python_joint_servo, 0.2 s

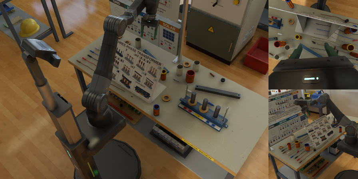R joints -16 51 39 -2 113 -5, 636 93 302, -36 -14 -92, -36 93 0, 80. Torso joints 528. Base. Camera -407 -827 1437, 44 46 -77, 68 -73 -5
arm.servo_j([-0.285, 0.891, 0.683, -0.039, 1.966, -0.093])
arm.gripper.move(0.080)
torso.move(0.528)
base.move(0.000, 0.000, 0.000)

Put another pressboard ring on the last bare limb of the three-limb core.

arm.servo_j([-0.336, 0.913, 0.656, -0.085, 1.965, -0.212])
